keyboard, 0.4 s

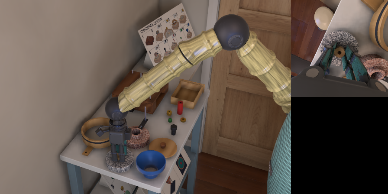R -103 1112 1098, 0 100 -1, 16 1 99, 30. Camera 1158, 0 60 80, 100 0 0

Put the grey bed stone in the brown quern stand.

> d8 r53 w46 x30
